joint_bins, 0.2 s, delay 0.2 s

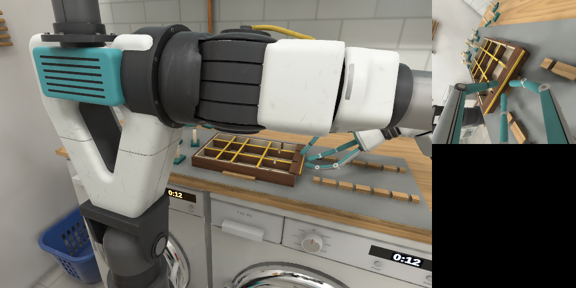R joints 80 81 -104 90 -32 68 -108, 459 -288 54, 0 82 -57, 1 -57 -82, 28, tips 0 -21 200, 18 10 199, -17 10 199. Torso joints 342. Base. Camera -271 -309 427, 83 37 -43, 40 -92 -2

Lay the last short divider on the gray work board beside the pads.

128 127 129 132 126 124 131 37 128 130 128 126 127 128 130 127 128 128 128 128 128
